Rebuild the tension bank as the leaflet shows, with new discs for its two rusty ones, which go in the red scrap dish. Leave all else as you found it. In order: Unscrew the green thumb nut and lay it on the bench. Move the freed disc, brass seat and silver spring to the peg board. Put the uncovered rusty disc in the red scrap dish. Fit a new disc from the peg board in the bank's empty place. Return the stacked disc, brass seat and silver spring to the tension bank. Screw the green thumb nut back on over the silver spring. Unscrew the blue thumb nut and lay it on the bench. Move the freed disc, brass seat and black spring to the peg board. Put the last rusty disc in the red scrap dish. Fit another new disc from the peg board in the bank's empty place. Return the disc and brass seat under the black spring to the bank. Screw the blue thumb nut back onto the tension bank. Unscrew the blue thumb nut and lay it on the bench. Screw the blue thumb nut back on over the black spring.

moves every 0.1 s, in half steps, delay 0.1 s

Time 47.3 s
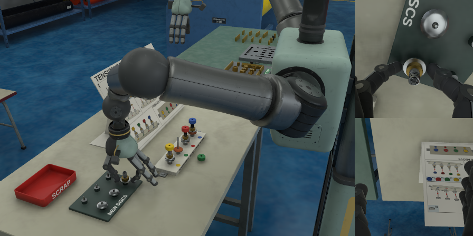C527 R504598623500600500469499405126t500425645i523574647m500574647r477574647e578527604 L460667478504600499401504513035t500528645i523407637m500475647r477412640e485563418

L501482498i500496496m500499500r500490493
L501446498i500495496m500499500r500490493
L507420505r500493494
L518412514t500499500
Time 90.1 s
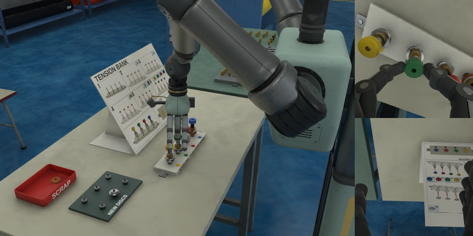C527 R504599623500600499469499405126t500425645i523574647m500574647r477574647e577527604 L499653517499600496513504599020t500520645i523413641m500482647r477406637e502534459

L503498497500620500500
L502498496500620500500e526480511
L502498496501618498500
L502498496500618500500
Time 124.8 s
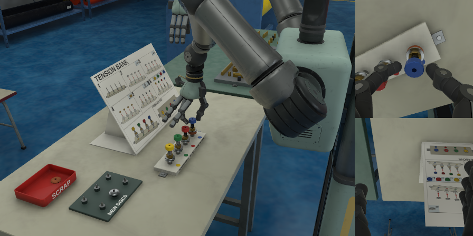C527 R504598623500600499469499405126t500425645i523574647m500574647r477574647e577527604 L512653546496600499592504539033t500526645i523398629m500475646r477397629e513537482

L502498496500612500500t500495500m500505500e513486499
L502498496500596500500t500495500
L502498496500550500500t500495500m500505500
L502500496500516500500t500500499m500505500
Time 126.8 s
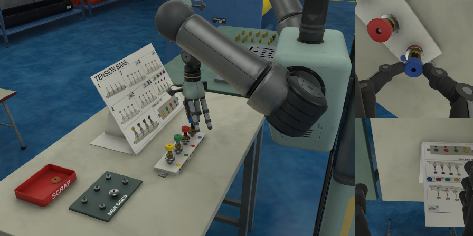C527 R504599623499600499469499405126t500425645i523574647m500574647r477574647e577527604 L512653546502600497440504580021t500520645i523411640m500481647r477410639e497555479

L502498496500384500500
L502498496500384500500e486522492
L502498496500386500500e492510492
L502498496500390500500
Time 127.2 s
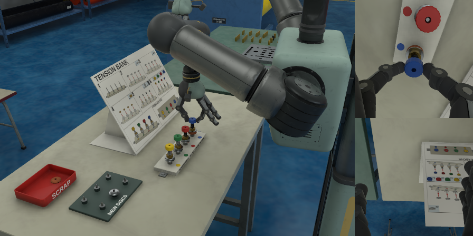C527 R504599623500600499469499405126t500425645i523574647m500574647r477574647e577527604 L512653546504600500400504505021t500520645i523411640m500481646r477410639e494559477

L502498496500388500500e493508495
L502498496500388500500e497500497
L503498497500388500500e497504497
L503498497500388500500e499502497
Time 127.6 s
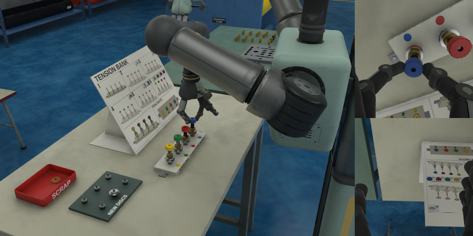C527 R504598623500600499469499405126t500425645i523574647m500574647r477574647e577527604 L512653546503600502424503436021t500520645i523411640m500481647r477410639e493560476

L503498497500386500500e500500500
L503498499502388501500e503496503
L503498499502388501500t500497499i500496497m500506498e501500503
L503498499500412500500t500499499i500498499m500502499r500499499e505494504
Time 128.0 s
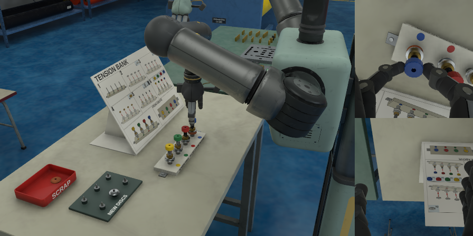C527 R504598623500600499469499405126t500425645i523574647m500574647r477574647e577527604 L512653546500600503499503400021t500520645i523411640m500481646r477410639e493560475

L501498498500442500500t500500499i500499500m500499500r500499500e507490505
L501498498500506500500t500501500
L502498496500572500500m500499500e508480497
L502498496500604500500t500501500m500499500r500499500
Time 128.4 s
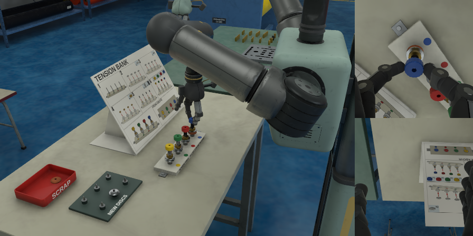C527 R504599623499600499469499405126t500425645i523574647m500574647r477574647e577527604 L512653546499600503527503404023t500522645i523411640m500480646r477411640e494557476

L500498496500610500500t500502500m500497500r500502501
L501498498500612500500t500505500i500496497m500495500r500498498
L501498498500614500500i500491493r500494496
L501500498500610500500t500503500i500492494m500498500r500489492
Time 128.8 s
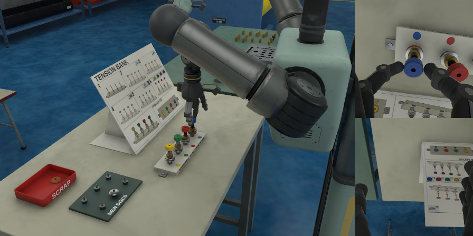C527 R504599623500600499469499405126t500425645i523574647m500574647r477574647e577527604 L512653546502600503455503411028t500524645i523412641m500478647r477413641e496553476

L501498498500610500500t500501500r500491494
L501498498500614500500i500489491r500490492e525472513
L501498498500612500500
L501498498500612500500r500495495
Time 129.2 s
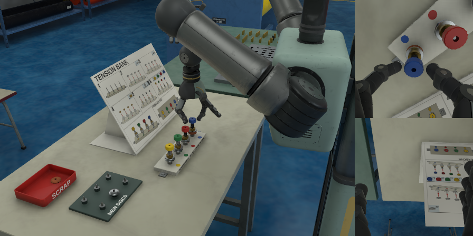C527 R504599623500600499469499405126t500425645i523574647m500574647r477574647e577527604 L512653546503600500403504475033t500526645i523406636m500475647r477403634e501548477

L501498498500612500500i500494494e534472518
L501498498500614500500i500496496r500498498
L502498496500612500500r500498498
L503500497500610500500i500498498
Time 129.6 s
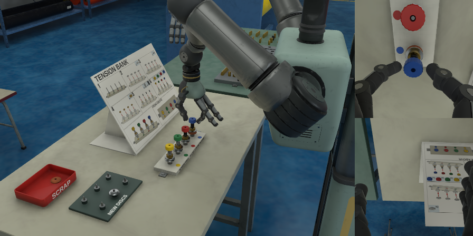C527 R504599623500600499469499405126t500425645i523574647m500574647r477574647e577527604 L512653546502600497425504566033t500526645i523401632m500475647r477401632e509540482

L501500498500612500500e521490513
L501498498500612500500e510496506
L502498496500612500500i500498498r500497498e507498505
L502498496500610500500e501502503
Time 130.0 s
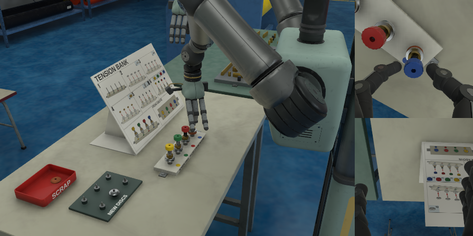C527 R504599623499600499469499405126t500425645i523574647m500574647r477574647e577527604 L512653546500600496489504599033t500526645i523402633m500475647r477402633e513538483

L503498497500614500500r500496496e500502500
L503498497500612500500i500498498e502498501
L501498498500614500500e496500498
L501498498500612500500i500496497e499498497
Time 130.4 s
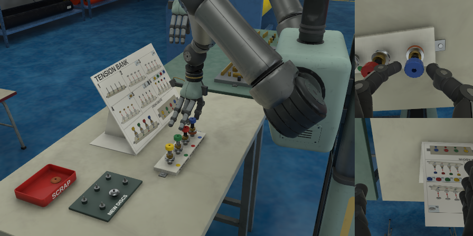C527 R504598623500600499469499405126t500425645i523574647m500574647r477574647e577527604 L512653546497600498575504566033t500526645i523404635m500475647r477398630e513537483

L502500496500612500500t500498500i500493494m500501500e500498496
L502498496500614500500t500495500i500493494m500505500
L502498496500610500500t500494500
L502498496500574500500t500494500m500505500
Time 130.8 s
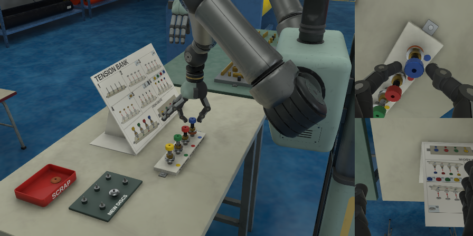C527 R504599623500600499469499405126t500425645i523574647m500574647r477574647e577527604 L512653546496600500600504497030t500525645i523401632m500477647r477398629e514536482

L502498496500528500500t500499500m500505500
Lm500505500
Lt500497499m500503499r500500501
L501500498500496500500t500493498i500502501m500506498r500504503
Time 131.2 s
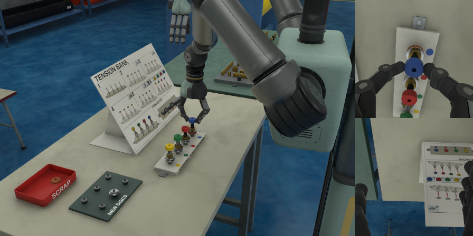C527 R504599623499600499469499405126t500425645i523574647m500574647r477574647e577527604 L512653546497600501593504464023t500522645i523399631m500481647r477398629e516534482

L503498497500460500500i500504503r500506505
L503498499500412500500t500493498i500505504r500506505
L501498498502386501500m500506498r500506504
L501498498502384501500i500500499m500507498r500506505
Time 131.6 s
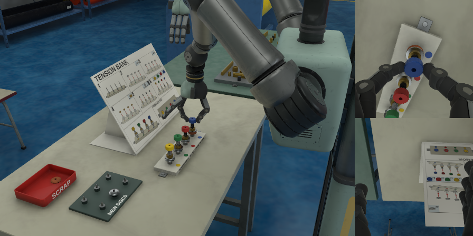C527 R504598623499600499469499405126t500425645i523574647m500574647r477574647e577527604 L512653546496600500600504497021t500520645i523406636m500481647r477403633e514536482

L501498498500382500500i500499499r500506504
L501498498500380500500r500506504
L501498498500382500500
L501498498500384500500r500503502
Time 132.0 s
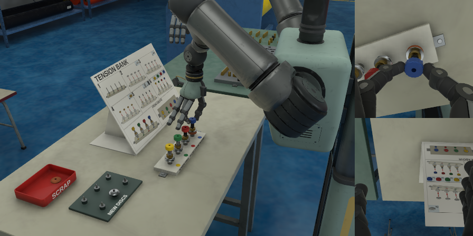C527 R504599623499600499469499405126t500425645i523574647m500574647r477574647e577527604 L512653546498600497565504576021t500520645i523410639m500481647r477410638e507543481

L501498498500382500500e477532499
L501498498500384500500
L501498498499382502500
L502498496499382502500
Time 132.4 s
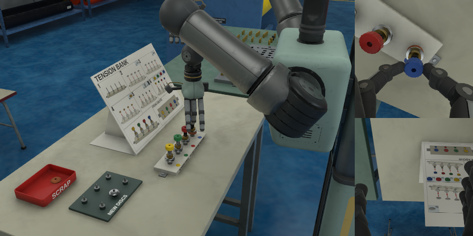C527 R504599623499600499469499405126t500425645i523574647m500574647r477574647e577527604 L512653546501600496481504598021t500520645i523410639m500481647r477413640e501550480

L502498496502380501500
L502498496502384501500e478530491
L502498496500386500500
L502498496500386500500e492512494
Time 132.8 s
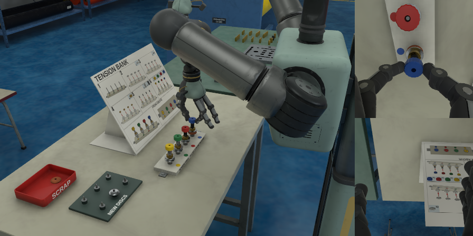C527 R504599623500600499469499405126t500425645i523574647m500574647r477574647e577527604 L512653546503600498412504547021t500520645i523410639m500481647r477413640e495557478

L502498496500386500500e494506493
L502498496500388500500
L502498496500388500500e494506493
L502498496500388500500
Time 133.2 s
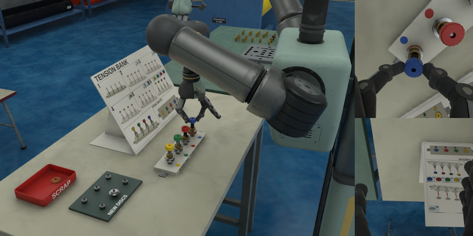C527 R504598623499600499469499405126t500425645i523574647m500574647r477574647e578527604 L512653546504600501407504463021t500520645i523410639m500481647r477413640e493561476

L503498497500386500500e499498497
L503498497500386500500e501496498
L503498497502386501500e504494502
L503498499502386501500e501500503
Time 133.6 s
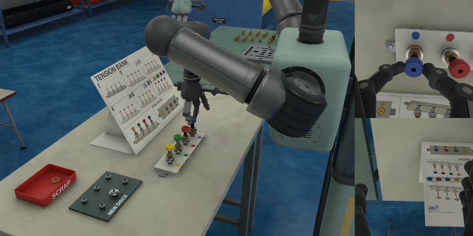C527 R504599623500600499469499405126t500425645i523574647m500574647r477574647e577527604 L512653546501600503478503403021t500520645i523410639m500481647r477413640e493560475

L501498498500398500500t500497499i500498499m500505498e502500505
L503498499500426500500t500499500i500499500m500501500e507492505
L501498498500472500500t500501500m500499500
L501498498500540500500e507482499
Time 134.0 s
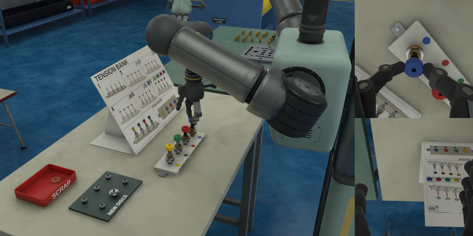C527 R504599623500600499469499405126t500425645i523574647m500574647r477574647e577527604 L512653546499600503541503409022t500521645i523409639m500481647r477413640e494559476

L501498498500592500500t500501500m500499500
L502498496500610500500t500501500m500498500
L502498496500612500500t500504500i500499499m500495500
L501500498500612500500t500505500i500494495m500495500r500493496
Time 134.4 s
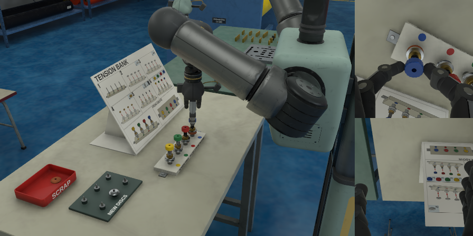C527 R504598623499600499469499405126t500425645i523574647m500574647r477574647e577527604 L512653546501600503486503401025t500522645i523411640m500479647r477413640e495555475

L501498498500614500500i500491493m500497500r500489493
L501498498500614500500t500502500i500491494r500489492
L501498498500614500500r500494495e523472512
L501498498500614500500i500492493r500496496
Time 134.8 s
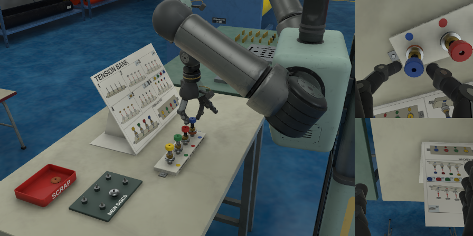C527 R504599623500600499469499405126t500425645i523574647m500574647r477574647e577527604 L512653546503600501411504455033t500527646i523405636m500475647r477402633e500548477

L501498498500612500500i500493494r500497497
L501500498500610500500r500497497e532472516
L501498498500612500500
L502498496500614500500
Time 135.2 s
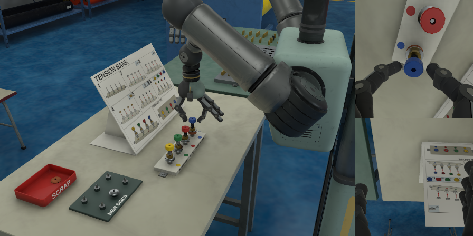C527 R504599623500600499469499405126t500425645i523574647m500574647r477574647e577527604 L512653546503600498407504538033t500527646i523398630m500475647r477398630e507542480

L502498496500612500500
L501498498500614500500
L503498499500614500500e517492511
L502498496500612500500e500504504
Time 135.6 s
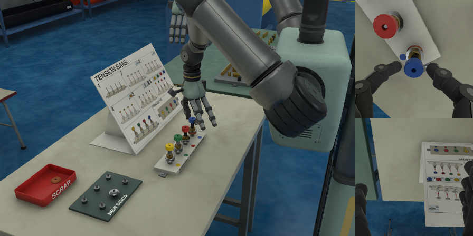C527 R504598623500600499469499405126t500425645i523574647m500574647r477574647e577527604 L512653546501600496469504595033t500527646i523398629m500475647r477398629e513538483

L502500496500610500500e501502503
L502500496500612500500e506498502
L502498496500612500500e500500500
L503498497500610500500e496502498
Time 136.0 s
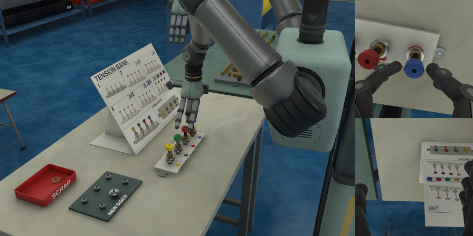C527 R504599623500600499469499405126t500425645i523574647m500574647r477574647e577527604 L512653546498600497551504586033t500527646i523398629m500475647r477398629e513537483

L503498499500612500500e499498497
L501498498500614500500e497498497
L500498496500612500500t500496499m500504499
L502498496500610500500t500494499m500506499
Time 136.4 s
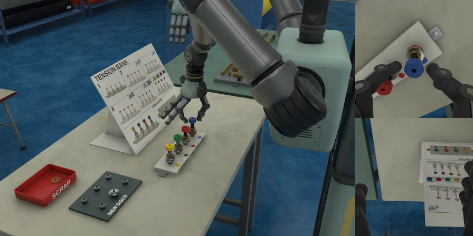C527 R504598623499600499469499405126t500425645i523574647m500574647r477574647e577527604 L512653546496600499596504528033t500527646i523398629m500475647r477398629e513537482

L502498496500594500500t500494500
L502498496500552500500t500495500m500505500
Lt500501500m500504500
Lt500498499m500502499
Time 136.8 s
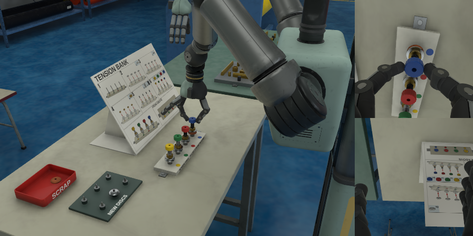C527 R504598623499600499469499405126t500425645i523574647m500574647r477574647e577527604 L512652546496600501593504464023t500521645i523398629m500481647r477398629e517533482

L501500498500500500500t500495498i500502502m500506498r500503503
Li500505504m500505498r500505504
Li500506505r500506505
L501498498500482500500i500506505r500506505
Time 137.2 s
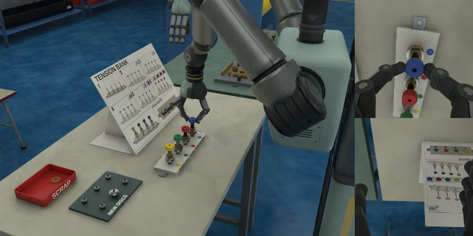C527 R504599623500600499469499405126t500425645i523574647m500574647r477574647e577527604 L512653546497600501593504464022t500521645i523401632m500482646r477401632e517533482

L501498498500440500500i500506505r500506505
L501498498502406501500r500507505
L501498498502394501500i500501501
L501498498500392500500
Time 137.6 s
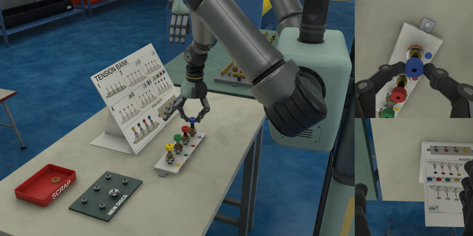C527 R504599623499600499469499405126t500425645i523574647m500574647r477574647e577527604 L512653546496600500600504504022t500521645i523407637m500482646r477407637e514536482

L503498499500392500500r500503502
L501498498500390500500
L501498498502392501500
L501498498502392501500
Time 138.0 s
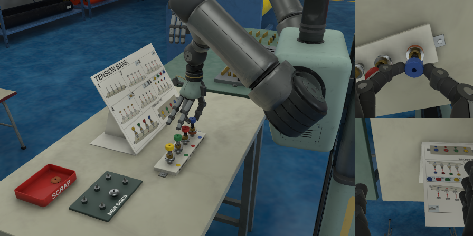C527 R504599623499600499469499405126t500425645i523574647m500574647r477574647e577527604 L512653546498600497557504582022t500521645i523406637m500481646r477412640e506544481

L501498498500392500500
L501498498500394500500
L501498498500392500500
L501498498500392500500e480530496
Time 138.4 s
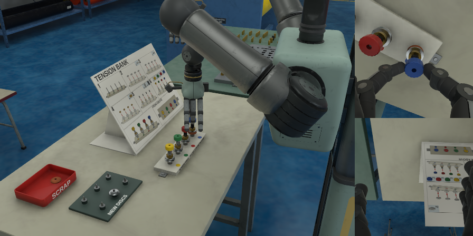C527 R504599623499600499469499405126t500425645i523574647m500574647r477574647e577527604 L512653546501600497479504598022t500521645i523406637m500481646r477412640e500551480

L501498498500392500500
L502498496500394500500
L502498496500390500500e486518492
L502498496500392500500e494504493
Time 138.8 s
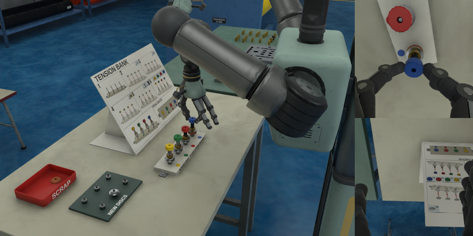C527 R504599623499600499469499405126t500425645i523574647m500574647r477574647e577527604 L512653546504600498414504550022t500521645i523406637m500481646r477412640e496557478

L502498496499392502500e493508495
L502498496500392500500e494504493
L502498496500392500500
L502498496500390500500e496502494
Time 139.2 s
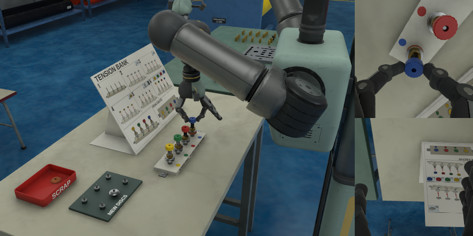C527 R504598623499600499469499405126t500425645i523574647m500574647r477574647e577527604 L512653546504600501404504471022t500521645i523406637m500481646r477412640e494558476

L501498498500390500500
L503498497500394500500e497502497
L503498497502392501500e501496498
L501496498502410501500
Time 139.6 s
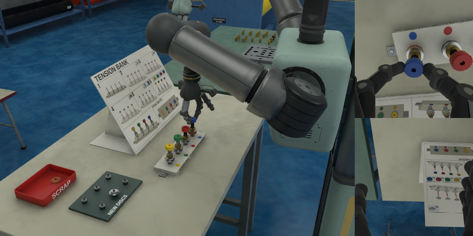C527 R504599623500600499469499405126t500425645i523574647m500574647r477574647e577527604 L512652546502600503457503410021t500520644i523406637m500481646r477412640e494558475

L502498496500450500500
Lm500506498r500501500
hold
hold
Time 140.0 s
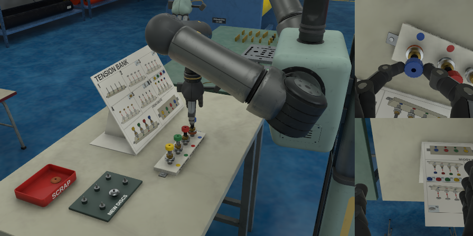C527 R504599623500600499469499405126t500425645i523574647m500574647r477574647e577527604 L512652546501600503488503401021t500520644i523406637m500481646r477413641e493559475

L501480498e510476498
L503464497e518456494
L515468489500506500500e515464491
L526478478500514500500e505478487
